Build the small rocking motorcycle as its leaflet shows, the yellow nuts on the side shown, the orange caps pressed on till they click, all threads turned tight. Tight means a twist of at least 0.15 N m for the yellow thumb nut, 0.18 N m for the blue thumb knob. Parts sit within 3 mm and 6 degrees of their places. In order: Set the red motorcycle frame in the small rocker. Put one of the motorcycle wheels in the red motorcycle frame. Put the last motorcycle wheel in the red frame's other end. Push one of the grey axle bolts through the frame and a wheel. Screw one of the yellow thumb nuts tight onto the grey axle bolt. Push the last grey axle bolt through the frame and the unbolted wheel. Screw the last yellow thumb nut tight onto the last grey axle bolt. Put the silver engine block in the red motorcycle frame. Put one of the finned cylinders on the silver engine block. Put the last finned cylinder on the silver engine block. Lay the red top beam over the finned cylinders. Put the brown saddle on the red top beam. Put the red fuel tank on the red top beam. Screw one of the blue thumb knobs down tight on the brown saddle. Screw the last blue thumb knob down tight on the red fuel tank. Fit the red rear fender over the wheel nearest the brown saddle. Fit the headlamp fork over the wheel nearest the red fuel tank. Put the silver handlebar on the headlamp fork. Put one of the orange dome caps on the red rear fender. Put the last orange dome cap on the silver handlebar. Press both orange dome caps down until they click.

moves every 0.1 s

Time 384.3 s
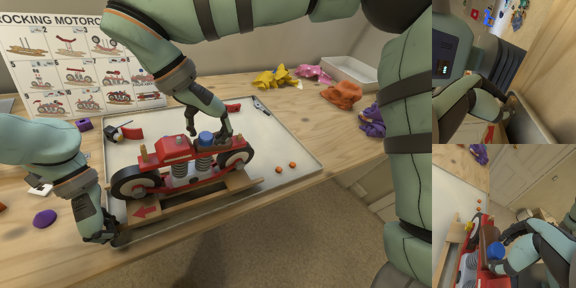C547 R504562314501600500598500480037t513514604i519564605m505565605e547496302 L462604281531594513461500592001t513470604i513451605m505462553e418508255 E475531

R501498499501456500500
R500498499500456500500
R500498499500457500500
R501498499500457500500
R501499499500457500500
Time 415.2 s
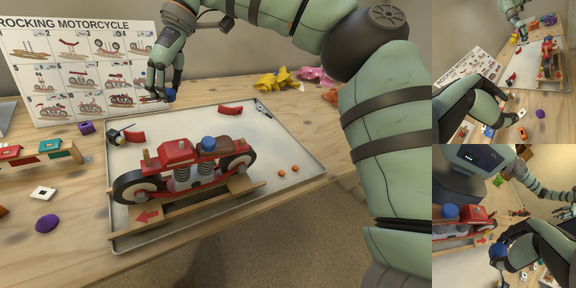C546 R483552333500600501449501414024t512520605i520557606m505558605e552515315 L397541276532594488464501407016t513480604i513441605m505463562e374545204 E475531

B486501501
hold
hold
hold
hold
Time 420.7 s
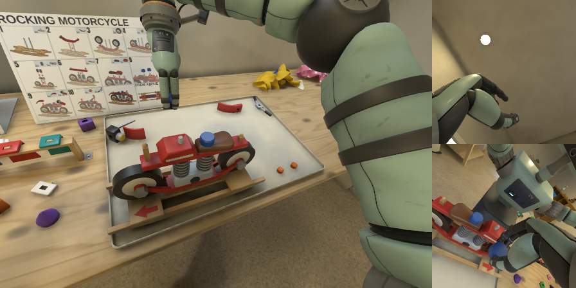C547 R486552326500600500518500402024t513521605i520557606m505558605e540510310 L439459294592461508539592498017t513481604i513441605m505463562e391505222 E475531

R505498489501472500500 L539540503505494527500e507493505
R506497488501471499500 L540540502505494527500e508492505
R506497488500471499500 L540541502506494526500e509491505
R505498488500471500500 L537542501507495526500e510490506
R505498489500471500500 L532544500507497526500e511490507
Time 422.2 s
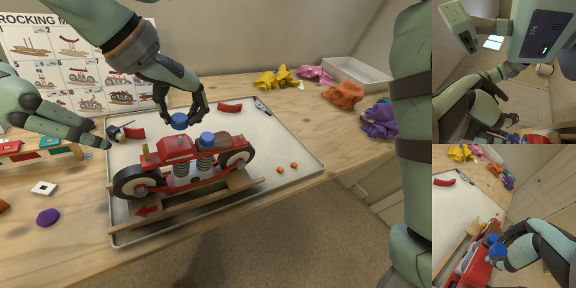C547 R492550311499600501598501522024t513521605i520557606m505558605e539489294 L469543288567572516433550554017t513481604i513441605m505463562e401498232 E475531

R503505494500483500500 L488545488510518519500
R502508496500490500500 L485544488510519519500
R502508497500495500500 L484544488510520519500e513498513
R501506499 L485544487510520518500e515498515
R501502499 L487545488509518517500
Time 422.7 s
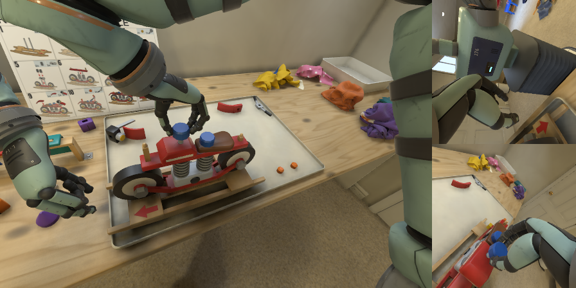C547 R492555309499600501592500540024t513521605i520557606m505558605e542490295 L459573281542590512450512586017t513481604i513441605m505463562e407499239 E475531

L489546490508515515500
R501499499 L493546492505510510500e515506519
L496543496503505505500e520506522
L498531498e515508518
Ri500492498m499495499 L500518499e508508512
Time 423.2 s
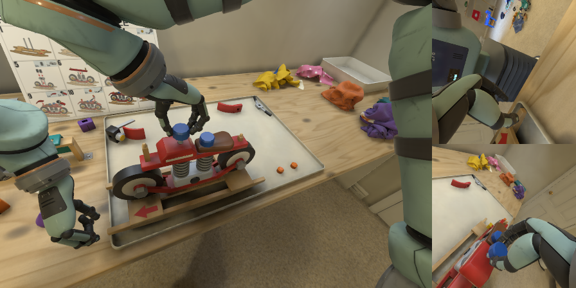C547 R493555309499600501592501539024t513521605i520557606m505558605e541489295 L456595278532594513461501592017t513481604i513441605m505463562e414501248 E475531

L501508499e503506507
L501501498500500501500e501503503
hold
hold
L500498500
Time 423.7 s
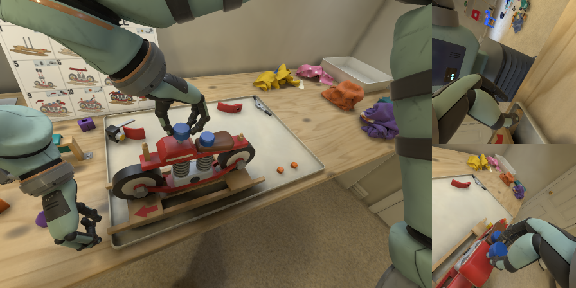C547 R493554309499600501592501539023t513521605i521556605m504558605e542489295 L456597278531594513461500592017t513481604i513441605m505463562e415502249 E475531

hold
L502500500
L504502501
L506505502
L509509503501500500500
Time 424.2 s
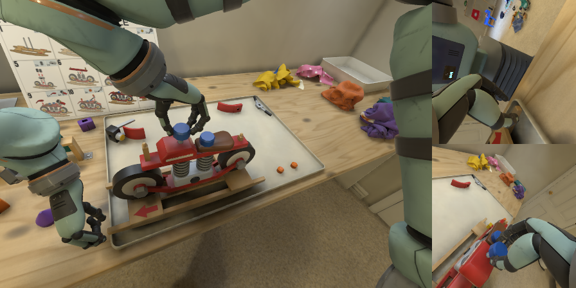C547 R493554309499600501592501539023t513521605i521556605m504558605e542489295 L458599280531594513461500592017t513481604i513441605m505463562e416504251 E475531

L511511504
L511511505
L509509503
L506505501
L504501500
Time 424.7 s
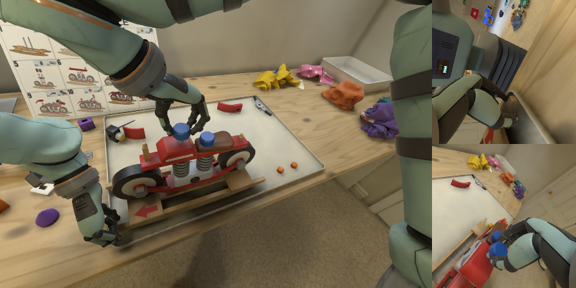C547 R493554309499600501592501539023t513521605i521556605m504558605e542489295 L462604282531594514461500592017t513481604i513441605m505463562e419508255 E475531

hold
hold
L500499499
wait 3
L500498499
hold
hold
L500499499t500497500i500502500
Lt500495500i500505500
Lt500495500
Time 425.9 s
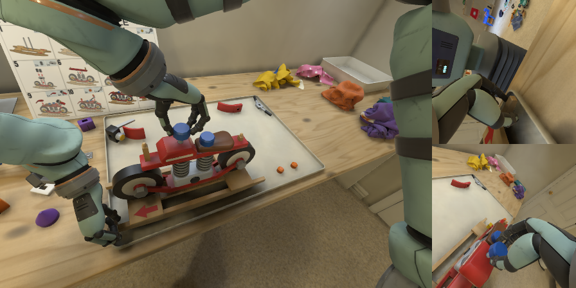C547 R493554309499600501592501539023t513521605i521556605m504558605e542489295 L462604282531594514461500592014t513479604i513442605m505464562e419508255 E475531

Ri498492497m501494498 Lt500495500i500505500
Lt500496500i500505500
Lt500496500i500505500
Lt500496500i500505500
Lt500496500i500502500
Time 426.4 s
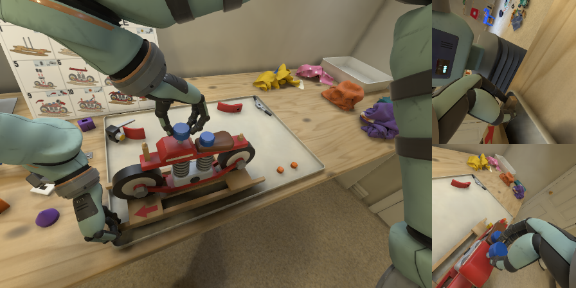C547 R493554309499600501592501539023t513521605i521556605m505558605e542489295 L462604282531594514461500592004t513473604i513449606m505463562e419508255 E475531

Lt500496500i500500499
Lt500499500i500502499
Lt500495498i501509498
Lt501489496i503515496m500500497
Lt501485494i503519493
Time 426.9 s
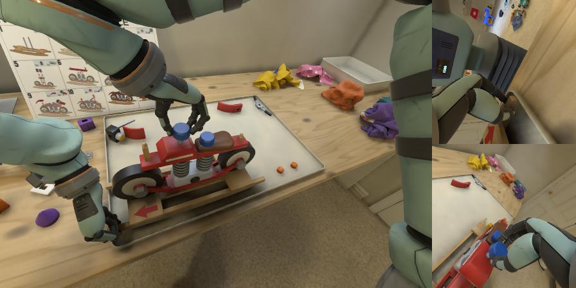C547 R493554309499600501592501539023t513521605i521556605m505558605e542489295 L462604282531594514461500592001t513470604i514451606m505463561e419508255 E475531

hold
Rt502513496i498492498 Lt501485494m500500497
hold
Lm500500497
Lm500500497
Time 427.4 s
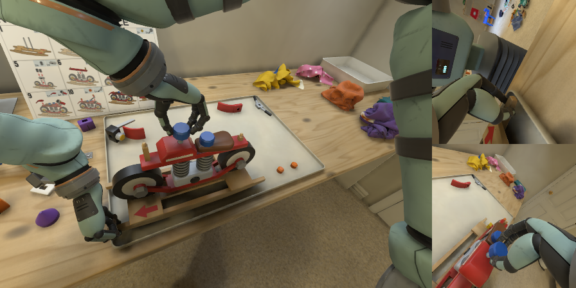C547 R493554309499600501592501539023t513521604i521556605m505558605e542489295 L462604282531594514461500592000t513470604i513451606m505463557e418508255 E475531

R500500500
R499501500
R499502500 Lm500500498
R499503500
R500504500
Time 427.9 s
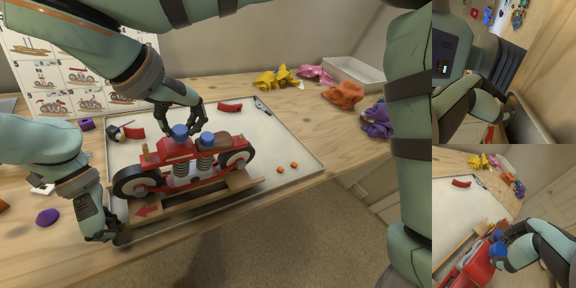C547 R492556309499600501592501539023t513521604i521556605m505558605e541490296 L462604282531594514461500592000t513470604i513451606m505463554e419508255 E475531

R500504499 Lm500499499
R501503499
R501502499
R500500499
hold
hold
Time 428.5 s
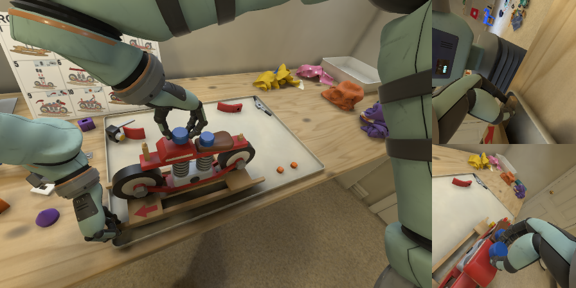C547 R492558309499600501592500539023t513521604i521556605m505558605e540491297 L462604282531594514461500592001t513470604i513451606m505462553e418508255 E475531

R500500499500510500500t502515496i498491498m500493498
R500500499500521500500
R500500499500531500500
R501500499500538500500
R500500499500542500500
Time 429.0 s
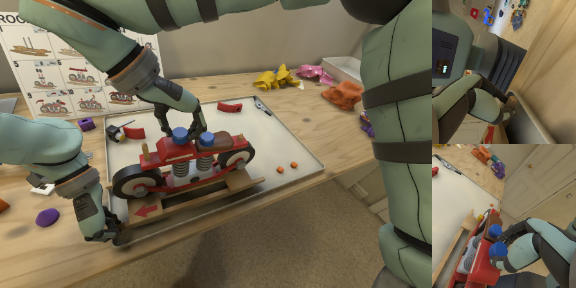C547 R492558310500600502600500504023t513521604i520556605m505558605e537495299 L462604282531594514461500592001t513470604i513451606m505462553e418508255 E475531

R500500499500543500500
R501500499500542500500
R501500499500542500500
R500500499500542500500
R500500499500542501500
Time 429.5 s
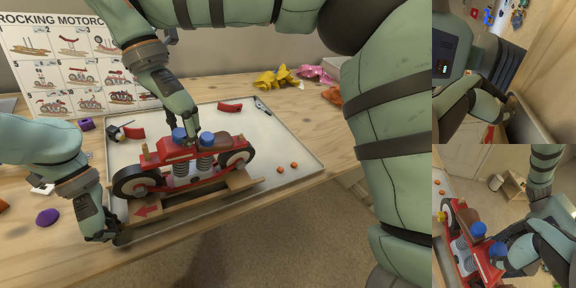C547 R492558309502600502567500426023t514521604i520556605m505558605e543505307 L462604282531594514461500592001t513470604i513451606m505462553e418508255 E475531

R501500499500543501500
R501500499500543500500
R500500499500542500500
R500500499500542501500
R500500499500543501500t500515496
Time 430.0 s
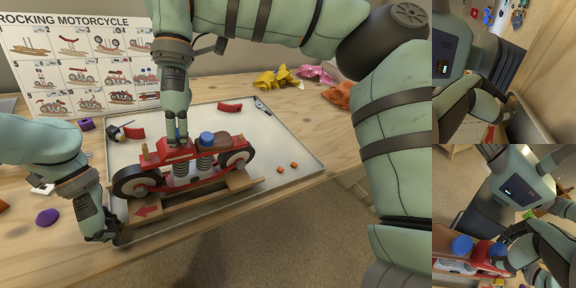C547 R492558309503600501493501400023t514521604i520556605m505557605e559514313 L462604282531594514461500592001t513470604i513451606m505462553e418508255 E475531

R500500499499543500500
R500500499499543500500
R500500499500543501500
R500500499501542501500
R500500499500542500500e527493488
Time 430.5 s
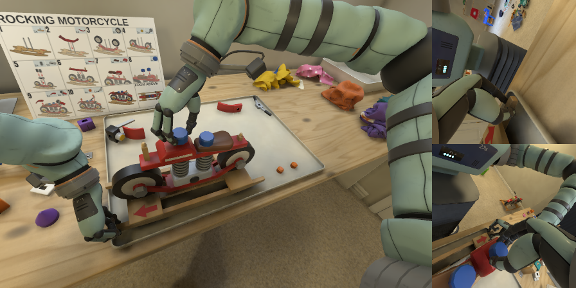C547 R492558309502600499428501431023t513521604i520556605m505557605e578515310 L462604282531594514461500592001t513470604i513451606m505462553e418508255 E475531

R500500499500542500500
R500500499500541500500
R500500499500534501500
R500500499500525501500
R500500499500514500500
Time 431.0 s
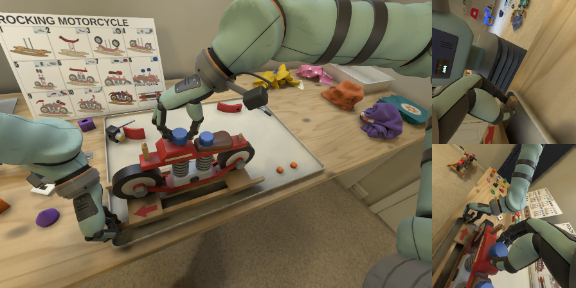C547 R492558309501600497400501499023t513521604i520555605m505557605e587510304 L462604282531594514461500592001t513470604i513451605m505462553e418508256 E475531

hold
hold
hold
R500499499500500500500
hold
R500499499
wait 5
Rt501511497i499494498m500495498
R500500499501501499500t500503500i500498500m500499500
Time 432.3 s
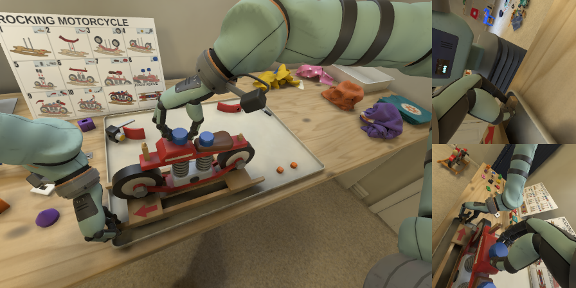C547 R492558309500600497400500503023t512520604i520555605m505557605e588510304 L462604282531594514461500592001t513470604i513451605m505462553e418508255 E475531

Rt500499500i500501500m500501500
R500500499501499499500t500499500i500502500m500502500
R501500499500490500500t500499500i500502500m500502500
R501500499500479500500t500498500i500503500m500503500
R500499499500468500500t500495500i500507500m500505500
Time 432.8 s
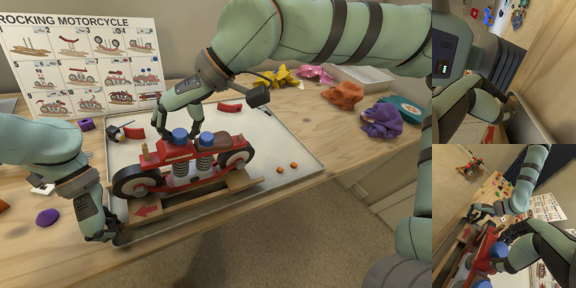C547 R492559309502600499402502481030t512518605i521559605m505561605e586511305 L462604282531594514461500592001t513470604i513451606m505462553e418508255 E475531

R500498499500460500500i499507500
R499498499500457500500i499505500
R499499498500456500500
R500499498499456499500
R500499499500456499500
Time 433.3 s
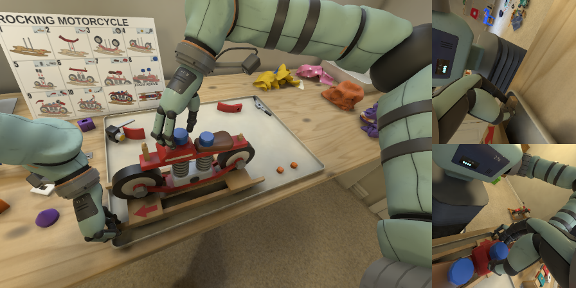C547 R492559309502600500448501415038t512514604i520565605m505564605e573516312 L462604282531594514461500592001t513470604i513451606m505462553e418508255 E475531

R500499499500456500500
R500499499500456499500e460494502
R500498499501457499500
R500498498501457499500
R500499498501456499500
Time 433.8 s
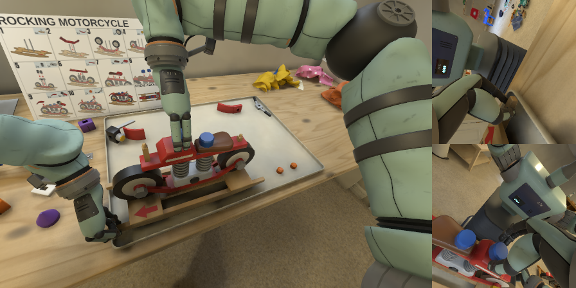C547 R492559309502600501529500404038t512514604i520565605m505564605e553513313 L462605282531594514461500592001t513470604i513451606m505462553e418509256 E475531

R500499499501456499500
R500499499501456499500
R500498499501456500500
R501498499501456500500
R501498499502456499500
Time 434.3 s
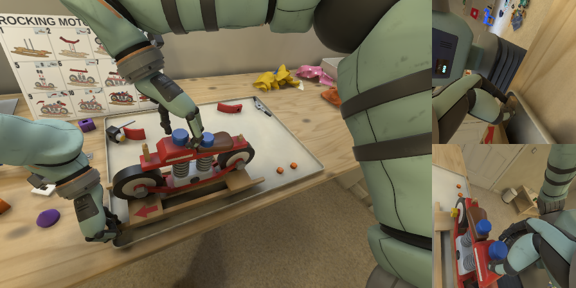C547 R492559309500600501591500458038t512514604i520565605m505564605e540502305 L462605282531594514461500592001t513470604i513451606m505462553e419509256 E475531

R501498500501456499500
R501498500501456500500
R501498499501456500500
R501498499500457500500 Lt502485494
R500498499500457500500
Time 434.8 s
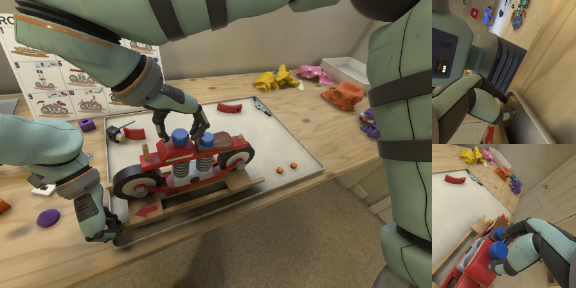C547 R492559310500600502595500532038t512514604i520565605m505564605e539493298 L462605282531594514461500592001t513470604i513451605m505462553e419509256 E475531

R500498499500457500500
R501498499500457500500
R501498499500457500500
R500498499499457500500
R500498499499457500500
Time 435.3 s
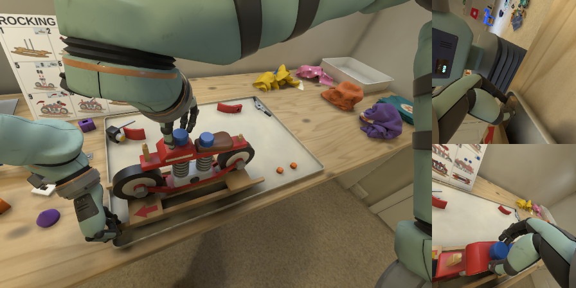C547 R492559310499600500531500595038t512514604i520565605m505564605e552490298 L462605282531594514461500592001t513470604i513451605m505462553e418509256 E475531

R501499499500457501500
R501499499500458501500
R501498499499458500500
R501498499499457500500
R501499499499457500500
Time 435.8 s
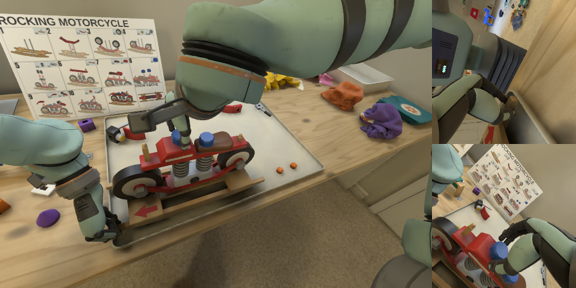C547 R492559309500600499450501587038t512514604i520565605m505564605e574497301 L462605282531594514461500592001t513470604i513451605m505462553e418509256 E475531

R500499499499458500500
R500498500499465501500
R500498500499475501500
R500498500499487501500
hold
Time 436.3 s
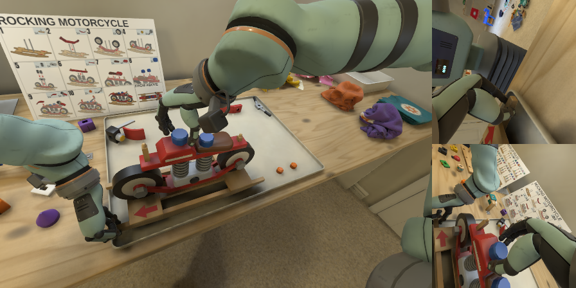C547 R492559309500600499415500553038t512514604i520565605m505564605e585506302 L462605282531594514461500592001t513470604i513451605m505462553e418509256 E475531

R500499499
hold
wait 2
R499499498
hold
hold
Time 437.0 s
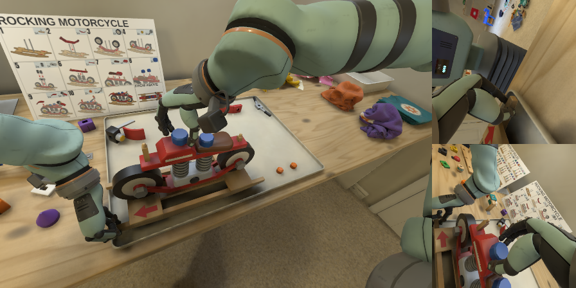C547 R491559309500600498416501553038t512514604i520565605m505564605e585506302 L462605282531594514461500592001t513470604i513451605m505462553e418509256 E475531

hold
R500498499500499499500t501506500i500495500m500496500
hold
R500498499500499500500t500506500i500495500m500496500
Rt500505500i500495500m500496500
Rt500499500i500495500m500496500
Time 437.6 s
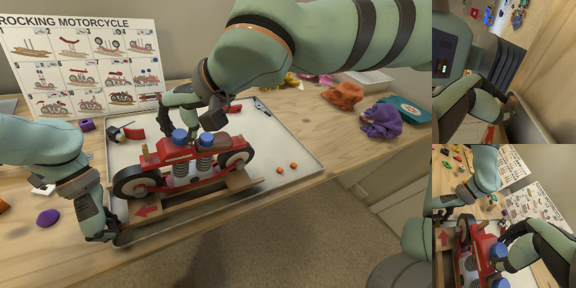C547 R492559309500600498415501552029t513518605i520560605m505560605e585506302 L462605282531594514461500592001t513470604i513451605m505462553e418509256 E475531

Rt500499500i500495500m500496501
Rt500501500i500499500m500501500
R500498499500502500500t500509498i500498499m500499499
R501499499500510500500t501516497i499495499m500496498
R500499499500521500500t501519495i499492498m500493498
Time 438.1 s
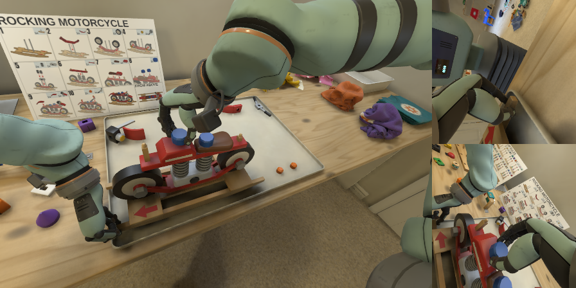C547 R492559309500600498418501558025t513520604i520557605m505558605e585505302 L462605282531594514461500592001t514471604i513452605m505462553e418509256 E475531

R500498499500532500500t501511498i499495499m500495499e479484498
R500499499501540500500
R499499499501543499500t501511497i499494498
R500498499501543499500t502513497i499493498m499494498
R500499499501543500500t502515496i499493498m499493498
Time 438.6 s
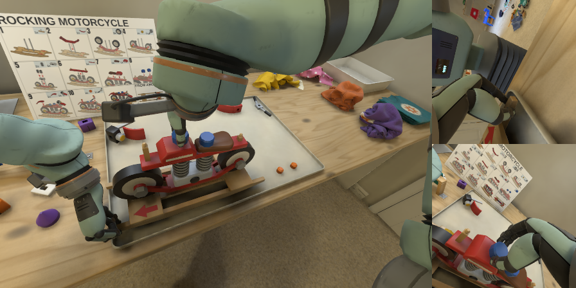C547 R492559310499600499487501599024t513521604i520556605m505558605e569495301 L462605282531594514461500592001t513471604i513452605m505462553e419509256 E475531

R500499499501544500500t502516496
R501498499500544499500t502517495i499491497m500492497
R500499499500543499500
R500499499501543500500
R501498498501543500500
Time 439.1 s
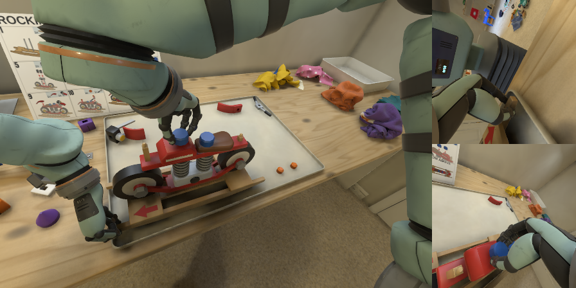C547 R492559310498600500565501576023t512521604i521556605m505558605e548491298 L462605282531594514461500592001t513471604i513452605m505462553e419508256 E475531

R501499498501543500500
R501499498501543500500
R501498498500543499500
R501499498500543500500
R500499499500543500500
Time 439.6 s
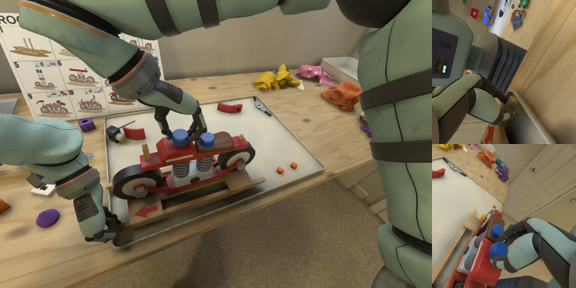C547 R492559309500600502600500501023t513522604i521556605m506558605e538495299 L462605282531594514461500592001t513471604i513452605m505462553e419508255 E475531

R500498499500543500500
R500499498501543500500
R501499498501543500500
R501499498500543500500
R500499498500543500500
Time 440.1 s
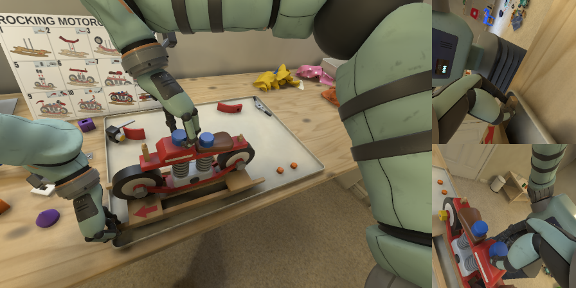C547 R492559309501600502574500433023t513522604i521556605m506558605e542505307 L462605282531594514461500592001t514471604i514452605m505462553e418508255 E475531

R500499498500543500500
R501499498500544500500
R501499498500544500500e530517510
R500499498500544500500
R500499498500544500500
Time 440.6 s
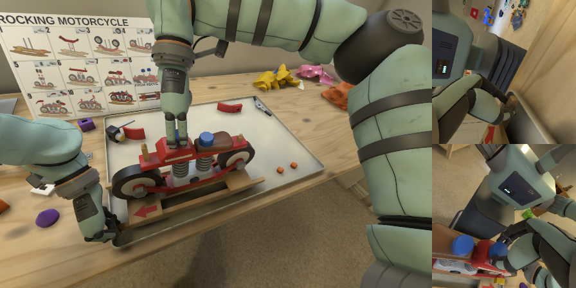C547 R492559309502600501499501400023t513521604i521556605m506558605e558515314 L462604282531594514461500592001t514471604i514452605m505462553e418508255 E475531

R500499498500544500500
R499499498500544500500
R499499498500543500500
R500498499500543500500e532496490
R500499499500544500500
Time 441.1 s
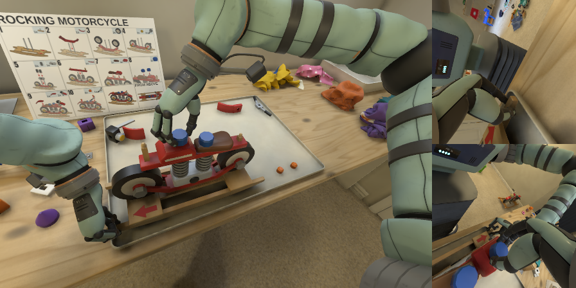C547 R492559309503600499420502440023t513521604i521555605m505557604e577516311 L462604282531594514461500592001t514471604i514452605m505462553e418508255 E475531

R499499499500544500500
R499498499500542501500
R500498499500536501500
R500498499500527500500
R499498499500514500500
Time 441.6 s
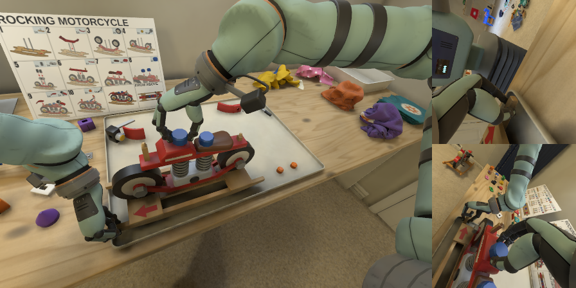C547 R492559309501600498400501501023t512521604i521555605m505557605e587511305 L462604282531594514461500592001t514471604i514452605m505462553e418508256 E475531

Rt503517496
hold
hold
R500498499501501500500t501509498i499496499m500496499
Rt499500500i500500501m500500501
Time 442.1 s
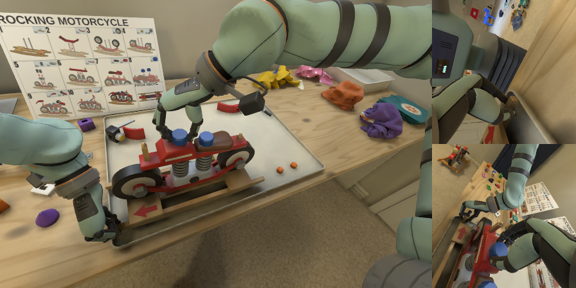C547 R492559309501600498400501503024t513520605i521556605m505558605e587511304 L462604282531594514461500592001t514471604i514452605m505462553e418508255 E475531

Rt500499500i500501500m500501500
R500498499500499500500t500499500i500501500m500502500
R500498499500490500500t500498499i500502499m500502499
R500498498500479500500t500498500i500503500m500503500
R500498499500469500500t499495500i500506500m500505500
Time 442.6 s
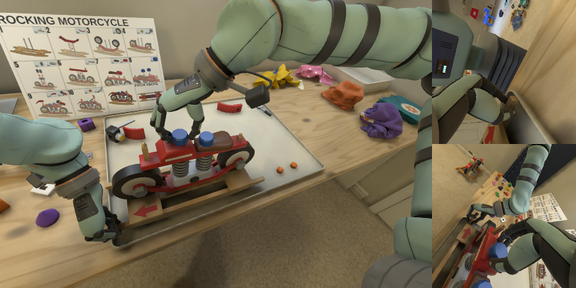C547 R492559309501600499401501487029t513517604i521558605m506560605e586512306 L462604282531594514461500592001t514471604i514452605m505462553e418508256 E475531

R500497499500461500500
R500498499500457500500t500497500i499504500
R499498498500456500500t500499500
R499498498500456499500e464501511
R500499499500456499500
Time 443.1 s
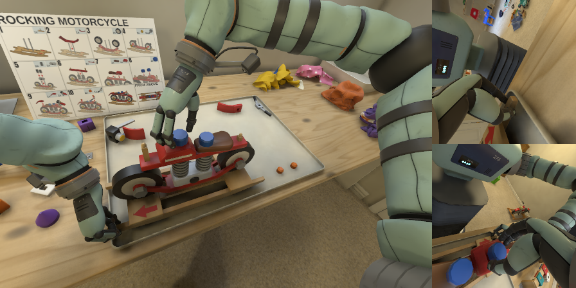C547 R492558309502600500448501415038t513514605i520564605m505565605e573516312 L462605282531594514461500592001t514471604i514452605m505462553e418508255 E475531

R500499499500456499500
R500499499500456499500
R500499499501456499500
R500499498501456499500
R500499498501456499500
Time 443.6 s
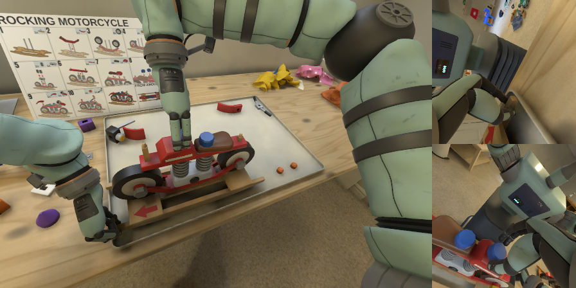C547 R492559309501600501529500404038t513514605i520564605m505565605e553514313 L462605282531594514461500592001t514471604i514452605m505462553e418508255 E475531

R500499499501456499500
R501498499501456499500
R501498499501457499500
R501499499502457500500
R501499499502456500500
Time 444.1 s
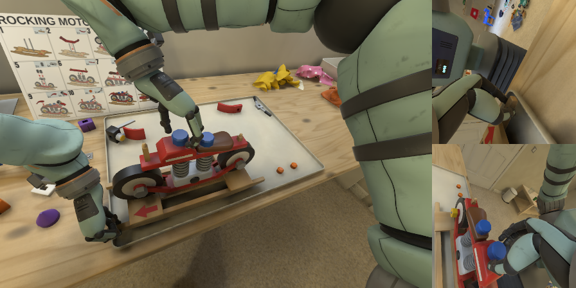C547 R492559309500600501586501450038t513514605i520564605m505565605e540503305 L462605282531594514461500592001t513471604i514452605m505462553e419509256 E475531

R501498499501456499500
R501498499501456499500
R501498499501456500500
R500498499500456500500
R500498499500457500500
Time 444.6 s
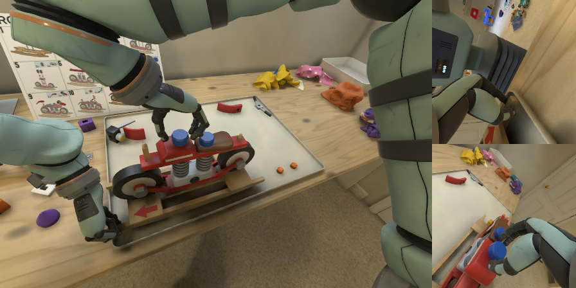C547 R492559309499600502592500540038t513514605i520564605m505565605e539493298 L462605282531594514461500592001t513471604i513452605m505462553e419509256 E475531

R501498500500457500500
R501498499500457500500
R501498499500457500500
R500498499500457500500
R500499499500457500500
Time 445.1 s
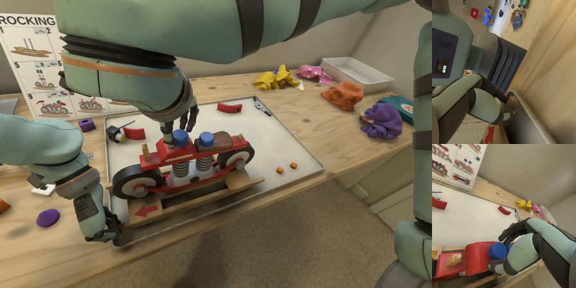C547 R491558310499600501531500595038t513514605i520564605m505565605e553490298 L462605282531594514461500592001t513471604i513452605m505462553e418509256 E475531

R501499499499457500500
R501499499499458500500
R501499499499458501500
R501499499499457501500
R501499499499457500500
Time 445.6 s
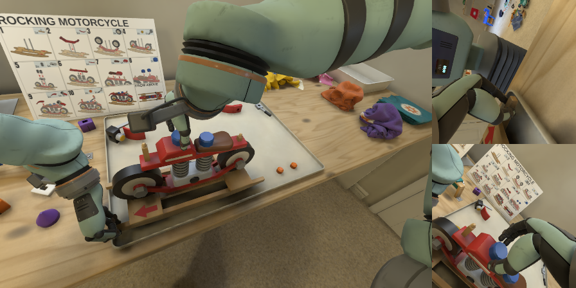C547 R492559309500600499450501587038t513514605i520564605m505565605e574498301 L462605282531594514461500592001t513471604i513452605m505462553e418509256 E475531

R500500499500458500500
R500499500499465501500
R500499500499475501500
R500499500499487501500
hold
